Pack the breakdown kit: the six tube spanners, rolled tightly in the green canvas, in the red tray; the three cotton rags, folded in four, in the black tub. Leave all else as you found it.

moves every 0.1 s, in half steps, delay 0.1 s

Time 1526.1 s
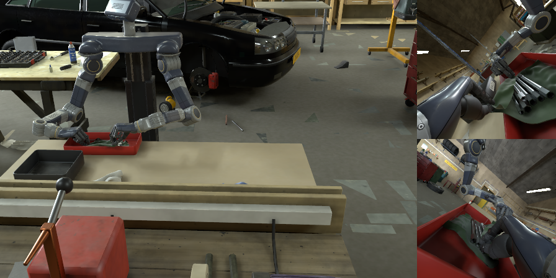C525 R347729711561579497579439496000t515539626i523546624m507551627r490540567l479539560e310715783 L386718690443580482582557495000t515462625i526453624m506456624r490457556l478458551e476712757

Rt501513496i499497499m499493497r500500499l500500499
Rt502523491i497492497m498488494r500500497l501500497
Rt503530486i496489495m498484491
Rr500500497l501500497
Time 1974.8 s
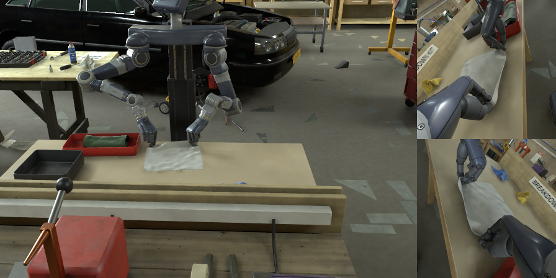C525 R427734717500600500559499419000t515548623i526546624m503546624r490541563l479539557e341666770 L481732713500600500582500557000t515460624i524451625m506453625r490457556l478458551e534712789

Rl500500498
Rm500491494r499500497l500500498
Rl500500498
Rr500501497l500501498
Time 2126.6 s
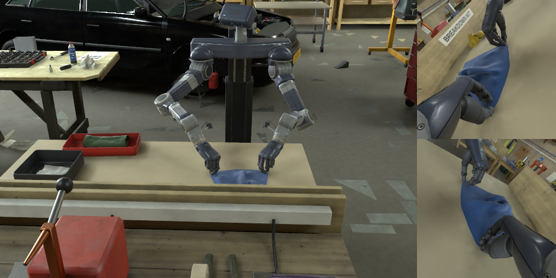C525 R504734647502600498576497435000t515540625i524548625m506550626r490540566l478539559e446686732 L562734648498600498576503565004t515465624i523445625m507446625r490460566l478461559e620707729

Ri499498499m500499499 Lt500496500i500505500m500505500
Rt502513495i498494498m499495497r500500498l500500499 Lt500495500i500505500m500505500
R499504501t503522491i496491496m499491495r500500497l501500497 Lt500494500i500506499m500505500
Rt503526488i496489495m499489494r500500497 Lt499494500
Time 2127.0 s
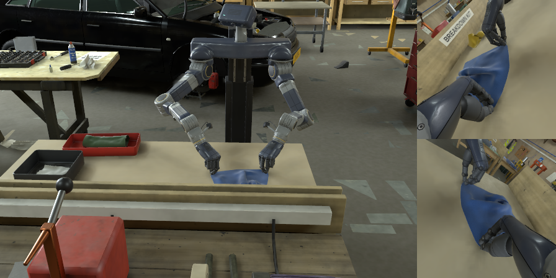C525 R503734647502600498576497435000t515542625i524547625m506548625r490540565l479539558e447686732 L562734648498600497576503565000t516462625i524451625m507451626r490460566l478461559e620707729

R501504501t503524489r500500497l501501497 L500504503t499492499
R501504501r500500497 Lt499491499
Ri495492496r500500497l500500498 Lt500490497m499504498
Ri495492496r500500497l500500498 L501504501t501482493i497507497m498508495r500499498l501500498
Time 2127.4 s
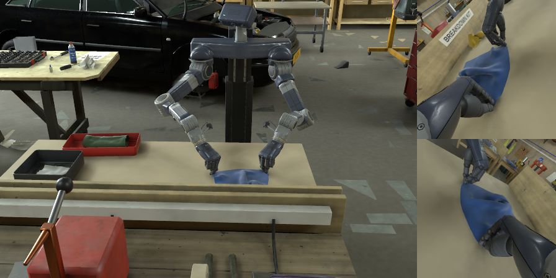C525 R504735647502600498576497435000t515550622i525545624m503544623r490540561l479540555e447686732 L562734648498600497576503565000t515459626i524452625m507452626r490460566l478461559e620707729

R499504501l500500498 Lt502473489i496512495m498512493r500500497
Rt503515493r500501497l500501498 Lt503474489i495513494r500500497l501500497
R499502501l500501498 Li495512495r500500497
Ri496491496 Lr500500497l500500498
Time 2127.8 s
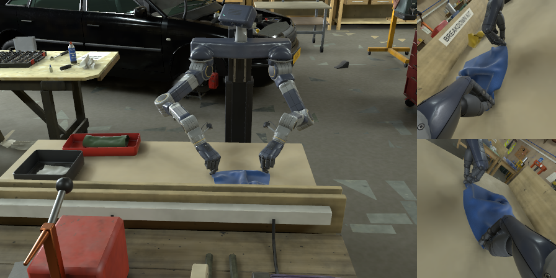C525 R504735647502600498576497435000t514551622i524545624m503544623r491541558l479541552e447686732 L563734648498600497576503565000t516453624i526453625m506454625r490460562l479461556e620708729

Rr499501499l500501499 Lr500500497l500500498
Rl500501499 Lr500500497l500499498
Ri495492496r499501499 L500504503l500499498
Rr500502499 Lr500499497l500499498
Ll500499498
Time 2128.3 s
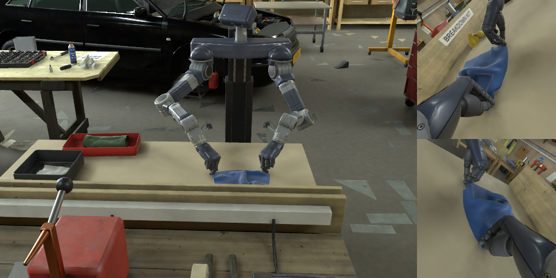C525 R504735647502600498576497435000t515551622i524545624m503544623r490542556l478542551e447686732 L563734648498600497576503565000t516453624i526453625m506454625r490460559l479460553e620708729

Ll500499498
R499504501i496491496 Lr499499499
Ll500499499
Lr499498499
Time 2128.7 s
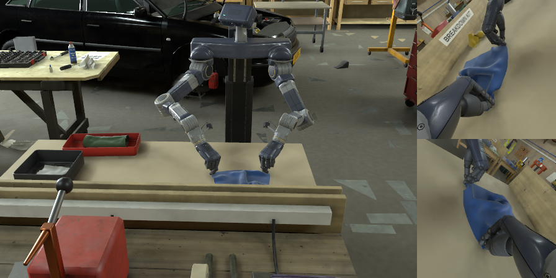C525 R504735647502600498576497435000t515552621i525545624m503544623r490543556l478542551e447686732 L563734648498600497576503565000t516453624i526453625m506454625r490459557l478459551e620708729

Ri495492496
hold
hold
R499502501
Rm502495497
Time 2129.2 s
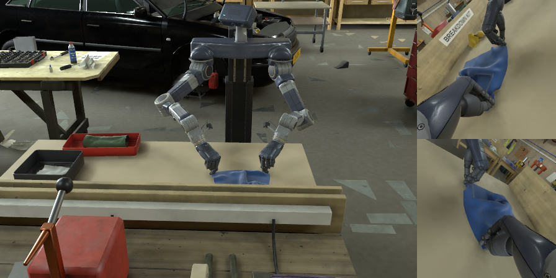C525 R504735647502600498576497435000t514553621i524545624m503544623r490543556l478542551e447686732 L563734648498600497576503565000t516453624i526453625m506454625r490457556l478458551e620708729

hold
hold
hold
hold
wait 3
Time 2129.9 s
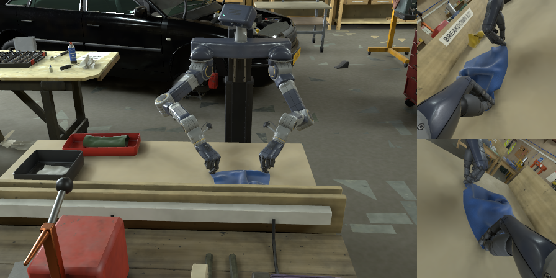C525 R504735647502600498576497435000t516552621i524546624m506541620r490543556l478542551e447686732 L563734648498600497576503565000t516453624i526453625m506454625r490457556l478458551e620708729

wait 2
R501496501 L499498501503500500500
R501490501500498503500 L499492501
R503484500 L497486500
R504478501 L497480500501500499500
R504476501 L497478503
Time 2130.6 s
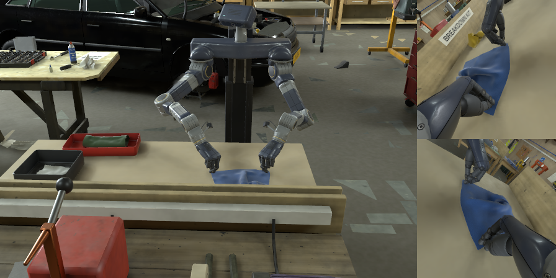C525 R504733646501600499576498435000t516552621i524546624m506541620r490543556l478542551e447684731 L562733648498600499576502565000t516453624i526453625m506454625r490457556l478458551e619706728

R503476500501500501500 L497478503501500499500
R503478500t498491503i500504502m500510506r500499503l501499503 L497480500t499504500i498497501m500495500r500500502l501501501
R503482500501500501500r500498506l501498505 L499482499503500500500r500502505l501502504
R503486503t497490502i501504501r500498507l501498506 L499486501r500502506l501502506
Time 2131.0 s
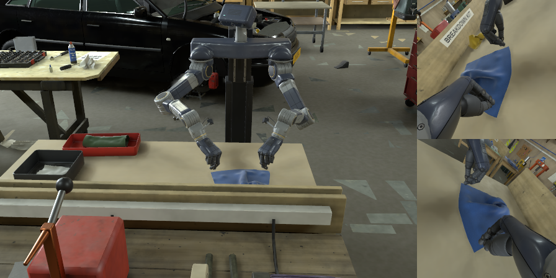C525 R504728646500600499576500435000t516552621i525548625m505541620r490542558l479541553e447682730 L562728648500600500576500565000t516454624i526450626m506453625r490457557l478459551e619704725

R503490503t497491502m499510506r500499505l500499505 L499490501t499498499i498502499m500499500r500501505
R500494503t497492501m499510506r500499503l500499503 Lr500500501l500500501
Rt497493501i502503501m499510506 L500498503t500499500i499502499m500499501
Rt497494501i502503501m499510506 L500498503t500500499m500498501
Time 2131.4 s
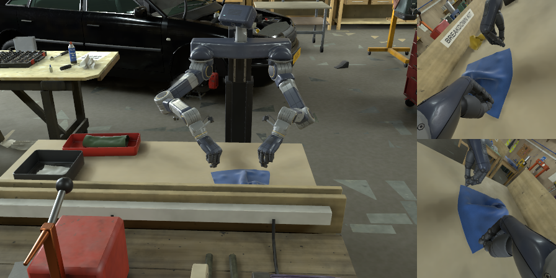C525 R505726646500600500576500435000t515551621i525547625m505540620r490540564l479539558e447681729 L561727648499600501576500565000t516454623i525449626m506452624r490459562l479460556e619703725

Rt497495500m498509506r500501499l500500498 Li499502499
Rt496495500i502503501r500501498 Lt501500499
Rr500500497l501501498 Lm499498501
Rt495495501i503504501r500500498l500501498
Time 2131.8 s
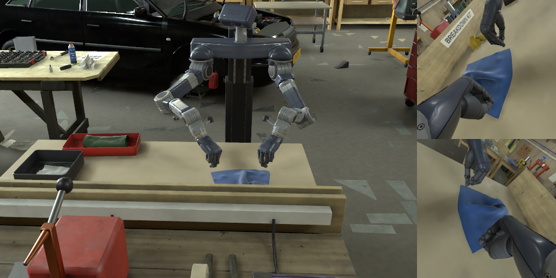C525 R505726646500600500576500435000t515551619i526547625m505539619r490541562l479540556e447681730 L561727648499600501576500565000t516454623i524449626m505452624r490459562l478460556e619703725

Rt495494501r500500498 Lr500500499
R501498501i503505502m497510507l500500499 Lt501501500i500501500
R504498501500498500500t494487502i504511503m498516508r500500501l501500501 Lt501508501i501494501m500491502r500500501
R507498501t494474503i504521504m497527508r500500502l500500502 L499498499499502499500t500521502i502484502m499479503r500500502l500500502
R511500500499496499500t494466503i502524503m497529505r500500505 L497500497497504500500t500528501i501478501m500473502r500499503
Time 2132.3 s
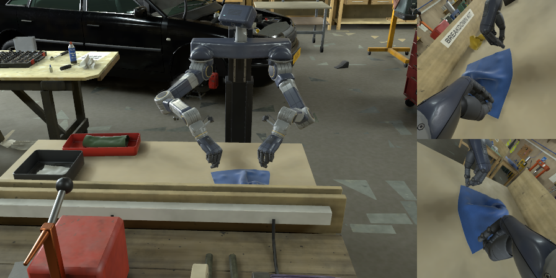C525 R505726646500600500577500436002t512540620i530558628m503554627r490541562l479540556e447681729 L561727647500600501576500565005t516463624i526442627m504442626r490459562l478460556e619703725

R513500498499496499500t498475501i499520501m499521500r500499503l500500502 L496500499t500522500i501482500m501480500r500500502
R511504500499496499500t501488501i498513500m501513499r500500502 L496502499499502501500i498488498r500500502l500500502
R510506501499494499500t502496501i498507499r500500501l500500501 L497504497499502501500t499504500i498495499
R507508501t502500501i497503499m502502499l500500501 L499508499499502501500r500500501
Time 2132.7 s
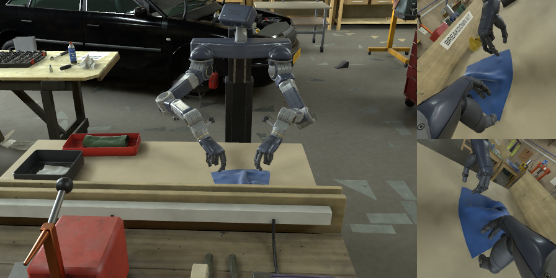C525 R508727645501600499579498439047t511516622i528579629m502576627r490540565l478540558e449682728 L560727647499600499578501563046t516484624i525423626m505423626r490459565l478460559e618703724

R504510501t502501501i497500499m503500500 L499512501r500501501l501501501
R503512503t502501501i498497498m502500499 L500512503t500499500m501501499
R500512503l501499501 L501512501i500501499
R500512503i499498499m501500500 L501512501
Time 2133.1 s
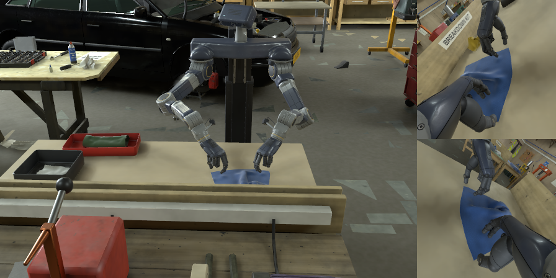C525 R508730645501600499580498440045t513517623i526577626m505576626r490540566l478540559e450684728 L560730646499600499578502563045t515484624i524423626m506423625r490460566l479461560e618704725

R501512501t501500500m501500500 L500512503
R501512501 L500512503
R500510503t501501501i499500499 L501510501
R500506503e500496497 L501508501
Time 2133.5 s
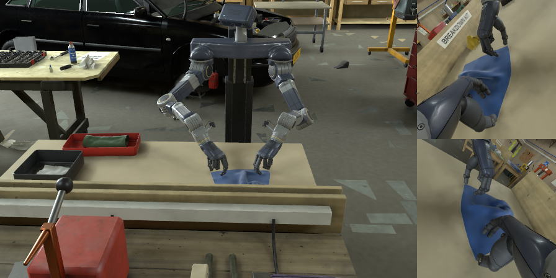C525 R508733645501600499580498440045t514517624i525576626m506576626r490540566l479539560e450685729 L560733646499600499578502563045t515484624i524424625m506424625r490460566l479461560e618705726

R499504501 L500504503
Rt501500500
hold
hold
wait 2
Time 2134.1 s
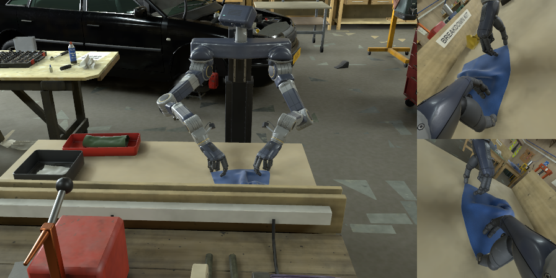C525 R508734645501600499580498440044t515517624i524576625m506576626r490540566l479539560e450684728 L560734646499600499578502563045t515484624i524424625m506424625r490460566l479461560e618706726

R500500503 L499500501
R500502503 L499502501
R500504503 L501504501
R501506501 L501504501
R501506501 L500504503
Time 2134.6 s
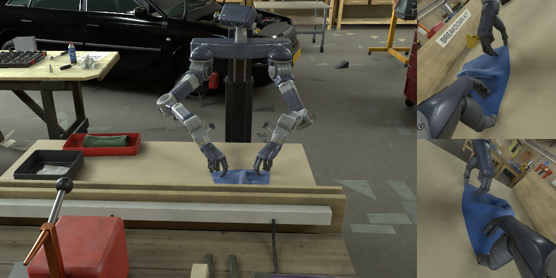C525 R508734645501600499580498439044t515517624i524576625m506576626r490540566l479539560e450685728 L560734646499600499578502563044t516483624i524424625m506424625r490460566l479461560e617706726

R500508503 L500506503t500495500i499502500m500502500r500500499l500500499
Lt500491499i499505499m500505499r500500497l501500497
Lt500491499
Lt500494500i500503500r500500497l501499497
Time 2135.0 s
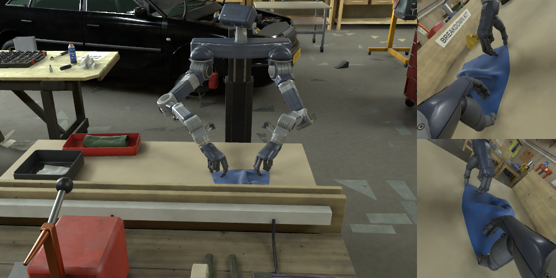C525 R508734645501600499580498440044t515517624i524576625m506576626r490540566l479539560e450685728 L560735647499600499578502563034t515477623i523428624m506428624r490460563l479461557e617706726

Lt500498500r500500497l500500497
Lt500501501
Rt501501501 Lm500501501r500499498l500499499
Lt500502501r500499500
Rt500505500i500495500m500495500 Lt501496500i500503500m500503500r500499501l500500501
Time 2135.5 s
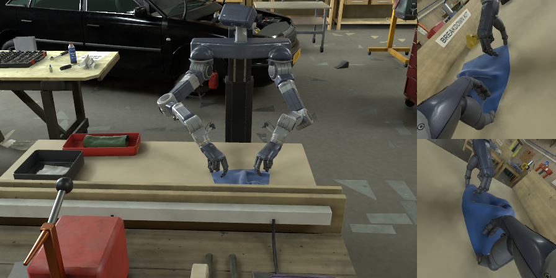C525 R508734645501600499580499439044t515517625i524576625m506576626r490540566l479539560e450685728 L560734646499600499578502563031t515476624i523429625m506429625r490459560l479460554e617706726

Rt500505500 Lt501486497i499508499m500508498r500499500
R500506503t500505500i500495500m500495500 Lt502477493i499512497m500512496r500499498l500500499
Rt500505500i500495500m500494500 L500504500t502479493i499511497m500511496l501499498
Rt500505500i500495500 Lt501487496i499509498m500508498r500499497l501499498
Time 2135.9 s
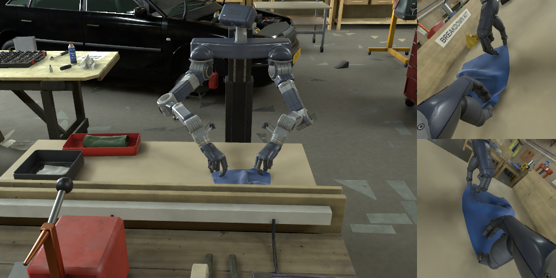C525 R508734645501600499580499439035t515520625i524570625m506570626r490540566l479539560e450685728 L560735646499600499578502563001t516456618i522440622m506440622r490458559l479460554e617706726

Rt500506500i500495500m500494500 Li500506499m500505499l500499498
Rt500506500i500495500m500494500 L500502503t501493498i500506499m499505499r500499498
R501504501t501506500i500495500m500494500 Lt501491497i499508498m499506498r499499498l500499498
Rt501506500i500495500m500494500 L501504501m499507498
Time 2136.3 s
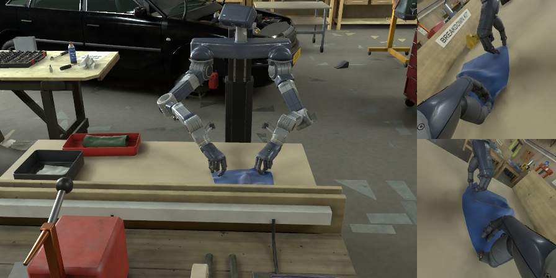C525 R508734645501600499580499439023t514525625i524564625m506562626r490540566l479539560e450685728 L560735646498600499578502563000t517456619i523442623m506442622r490457557l478459552e617706727

R501506501t501507500i500495500m500494500 Lt501490496i499509498m500507498
Rt500507500i500495500m500494500 Lt501489496m500507498
Rt500507500i500495500m500494500 Li499509497m500508497
Rt500507500i500495500m500494500 Lt501487495i499510497
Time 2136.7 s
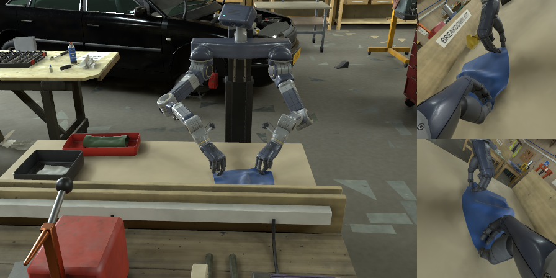C525 R508734645501600499580498440010t515532625i524558626m506555626r490540566l479539560e450685728 L560735646498600499578502563000t517456620i523442624m506444623r490457556l478458551e617706727

Rt500507499i500494500m500494499 L500504503m500508497
Rt500507499i500494500m500494499 Li498510497
Rt500507499i500494499m500495499 Lt501486494m500509496
R500506503i499494499 Lt501485494i498510496
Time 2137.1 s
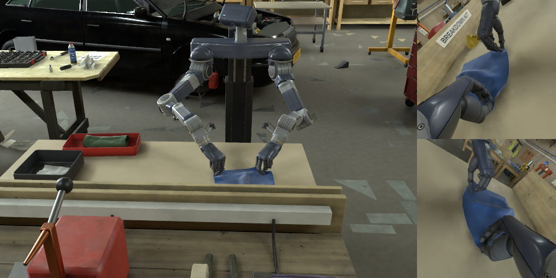C525 R508734645501600499580498440000t515540624i524550625m506548625r490540566l479539560e450685728 L560735646498600499578502563000t517457621i523443624m506445624r490457556l478458551e617706726

Rt500505500 Li498511496
Rt500505500
Rt501506500 L501504501m499509496
R499508501t501507499 Lt501484493
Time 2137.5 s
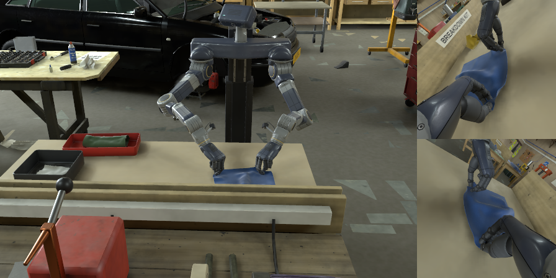C525 R508734645501600499580498439000t515541626i524549625m506548626r490540566l479539560e450685728 L560735646498600499578502563000t517456621i523443625m506444624r490457556l478458551e617706726

Rt501511496i498495498m500494497r500500499l500500499
R500506503t502521491i497491496m499490494r500500497l500500497
Rt503527486i496487494m498486492 Li498512496m500510495
Rt503526487r500500497l501500497
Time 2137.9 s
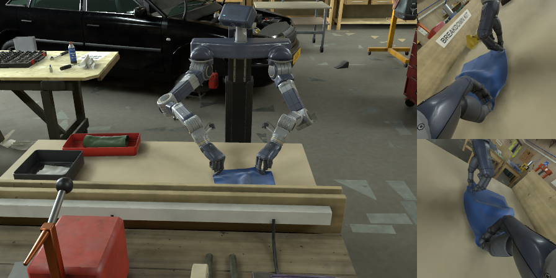C525 R508734645501600499580498439000t516544624i526548625m507547625r490540564l479539557e450685728 L560735646498600499578502563000t517457621i524443625m506445624r490457556l478458551e617706726

Rm497488493r500500497l501501497
R500506503i493489495
Rt502523489r500500497l500500498 L500504503
Rr500500497l500500498
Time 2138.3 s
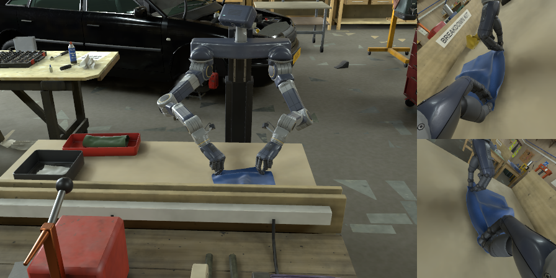C525 R508734645501600498580498440000t516547623i523550626m507546625r491540560l479540554e450685729 L560734646498600499578502563000t518457621i524443625m507445624r490457556l478458551e617706726

Ri496485493l500500498
Rr499501498l500501498 L501504501
Rt502523489
Ri495487494r500501499l500501499
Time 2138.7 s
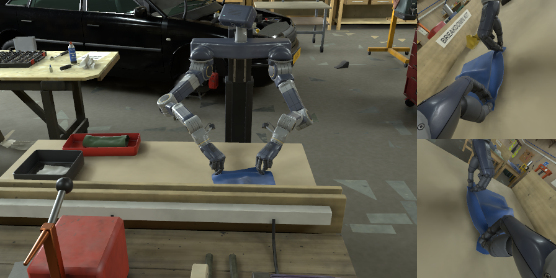C525 R508735645501600498580498440000t516547623i524549625m507546625r490541557l479541552e450685729 L560734646498600499578502563000t518457621i524443625m507445624r490457556l478458551e617706726

Rr500501499l500501499
hold
Rr500501499
Rr500501499
Rr500501499
Rr499501499
hold
hold
L501506501
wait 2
L501504501t500483493
hold
Lm498510495
Li497512495
Li497513495
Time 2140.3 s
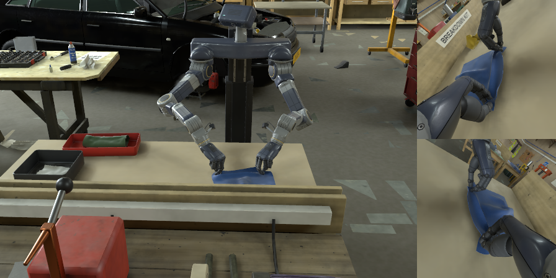C525 R508734645502600498580498440000t516546623i523550626m507546625r490543556l478542551e450685729 L560734646498600499578502563000t517457622i524443625m506445624r490457556l478458551e617706726

hold
hold
Lt501483492
Lm500510495
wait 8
R499504501501500501500t502522489 L500504503
R499502501t501511495i499494498m499498497r500499502l500499501
R501498501t500489500i501511500m500515500r500498507l501498506 L499502501
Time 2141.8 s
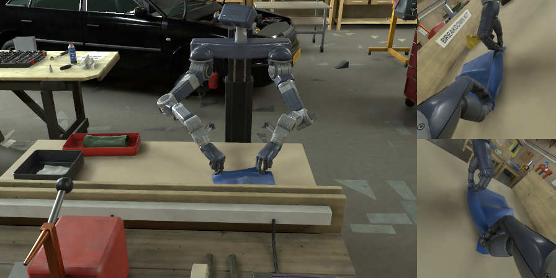C525 R508734645501600499580498440000t516547623i523551626m507546625r490542556l478541551e450685728 L560734646498600499578502563000t517457622i523443625m507445624r490457556l478458551e617706726

R500492503501502501500t499474501i502521500m501524501r500498506l501498505 L499500501
R500490503t499473502i500524499m501522502l500499503 L497500503
R501488501501500501500t499480501i499517499m499517501r500500502l500500502 L497498503
R501486501i499507500r500500502 L494496503
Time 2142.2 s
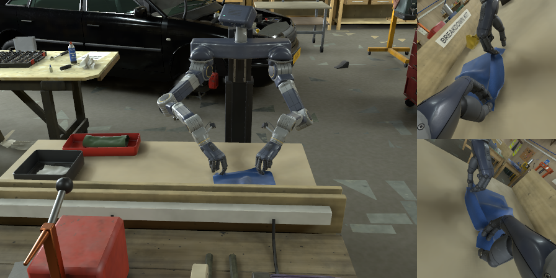C525 R508733645500600500579500439036t515521624i524574625m507571626r490540562l478539556e450684728 L559734646499600499578502563000t517457622i523443625m507445624r490457556l478458551e617706726

R501486501501500501500 L494496503
R500488500r500500502l500500502 L493494502
R500488500i500499500r500500502 L493494502
R501488501 L493494502
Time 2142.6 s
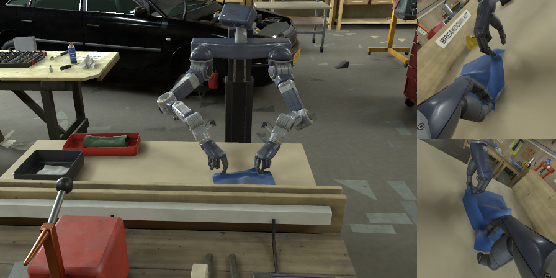C525 R508730645500600501579501439042t515518624i524576626m506575626r490540565l478539559e450682727 L558734646499600499578502563000t517457622i523443625m507445624r490457556l478458551e617705726

R501490501r500500501l501500501 L492494503
R501494501 L494494503
R501496501 L497496503
hold
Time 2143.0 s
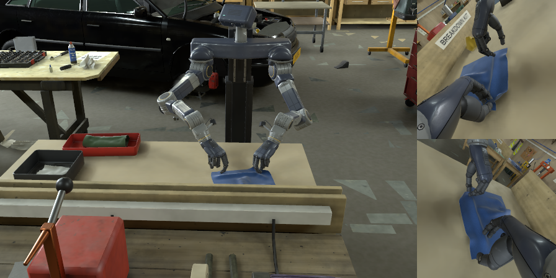C525 R509729645500600501579501439042t515518624i524575626m506575626r490540566l479539559e451682727 L557733647499600499578502563000t517457622i523443625m507445624r490457556l478458551e616705725

R500498503
R500498503
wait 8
R500502503499502501500
R501508501
R503512503499504499500
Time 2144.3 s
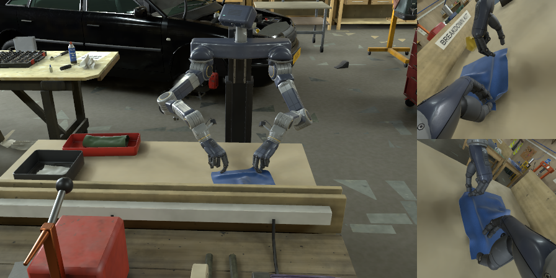C525 R509729645499600500579501438042t515518624i524575626m506575626r490540566l479539560e450682727 L556733647499600499578502563000t517457622i523443625m507445624r490457556l478458551e616705725

R504512504499506499500
R503512503499506499500
R503512503500506500500
R501510501500506500500
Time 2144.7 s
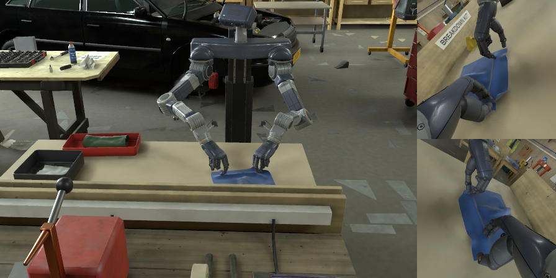C525 R509732645500600500576500435042t515518624i524575626m506575626r490540566l479539560e450684728 L556733647499600499578502563000t517457622i523443625m507445624r490457556l478458551e616705725

R501506501
hold
hold
hold
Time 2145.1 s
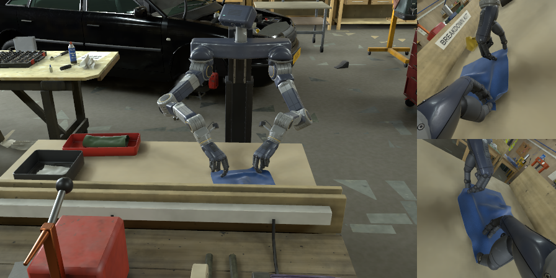C525 R509734645500600500575500434042t515518624i524575626m506575626r490540566l479539560e450684728 L556733647499600499578502563000t517457622i523443625m507445624r490457556l478458551e616705725

hold
R501502501
R501504501
R500504503
R500504503
R500506503
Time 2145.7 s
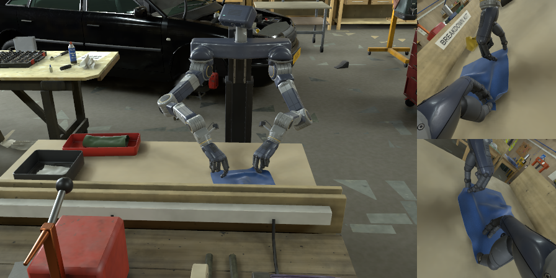C525 R510734645500600500575500434042t515518624i524575626m506575626r490540566l479539560e451685728 L557733647499600499578502563000t517457622i523443625m507445624r490457556l478458551e616705725

R500508503
hold
hold
R501508501t500505500i500494500m500495500
R503506500
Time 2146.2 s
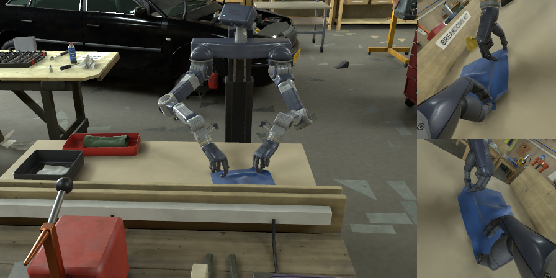C525 R510734645500600500575500434042t515518624i524575626m506575625r490540566l479539560e451685728 L557733647499600499578502563000t517457622i523443625m507445624r490457556l478458551e616705725

R504506498i500494500m500495500
R506506500t500504500i500494500m500495500
R506506500t500504500i500494500m500495500
R504504498t500504500i500494500m500495500
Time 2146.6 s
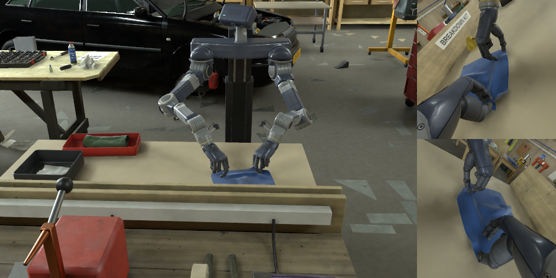C525 R510734644500600500575500434031t515522624i524567626m506568625r490540566l479539560e452685727 L557733647499600499578502563000t517457622i523443625m507445624r490457556l478458551e616705725

R504504498t500505500i500494500m500495500
R504506498t500505500i500494500m500495500
R504504498t500505500i500494500m500495500
R506504500t500505500i500493500m500495500
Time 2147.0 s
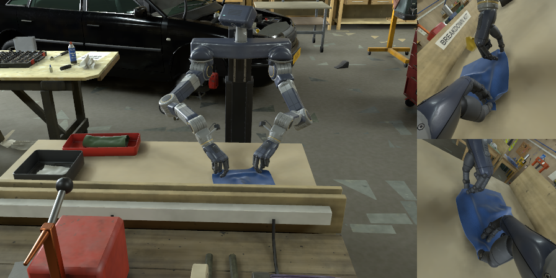C525 R511734643500600500575500434020t515526625i524560626m506562626r490540566l479539560e453684726 L557733647499600499578502563000t517457622i523443625m507445624r490457556l478458551e616705725

R507504498t500506500i500493500m500495500
R506506497t501506500i500493500m500495500
R504506498t501506500i500493499m500495500
R506504500t500506500i500494499m500495500
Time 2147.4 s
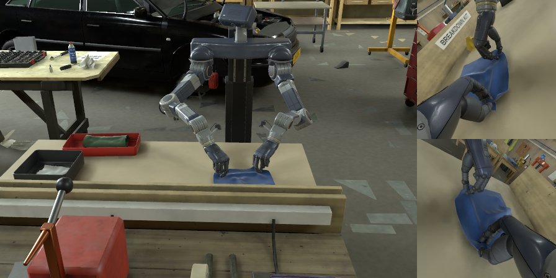C525 R512734642500600500575500434007t515532625i524552626m506555626r490540566l479539560e454684725 L556733647499600499578502563000t517457622i523443625m507445624r490457556l478458551e616705725

R507504498t500506500m500494500
R506506497t500507499m500494499
R504506498t501507499
Rt501508498i498498499m500497498
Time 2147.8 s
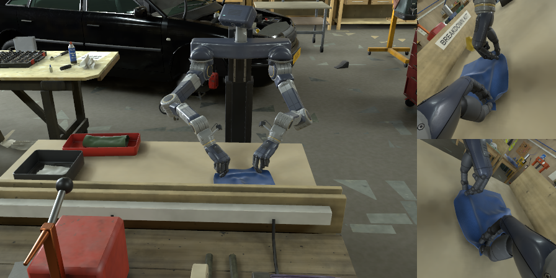C525 R513734641500600500575500434000t514536625i525548625m506550626r490540566l479539560e455684725 L556733647499600499578502563000t517457622i523443625m507445624r490457556l478458551e616705725

R501504501t502518494i497493498m499493496r500500498l500500498
Rt503526489i496489495m499488493r500500497
Rt504528488i496487494m499487492l501500497
Rr500500497
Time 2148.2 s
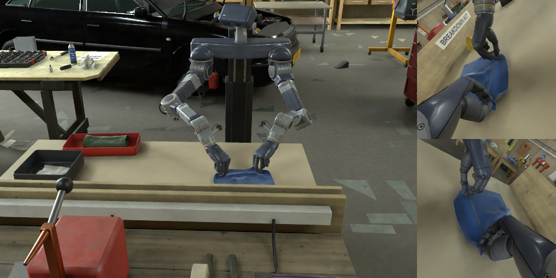C525 R514734641500600500575500434000t514539624i525548625m503549625r490540563l479539557e455684725 L557733647499600499578502563000t517457622i523443625m507445624r490457556l478458551e616705725

Ri494488495r500500497l501501498
R500504503l500500498
Rr500500497l500500498
Ri498488495l500500498
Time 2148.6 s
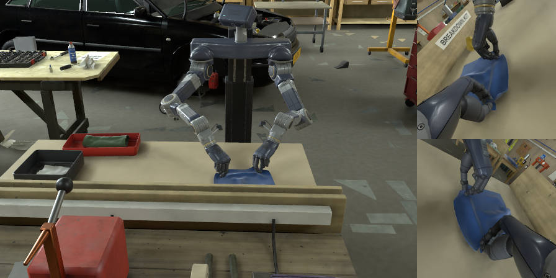C525 R514735641500600500575500434000t515540624i520546624m504550625r490540560l479539555e455684725 L557733647499600499578502563000t517457622i523443625m507445624r490457556l478458551e616705725

Rr500501497l500501498
Rl500501498
Rr500501498l500501498
R500500503r500501498 L500498500
R500496503l500501499 L500494500
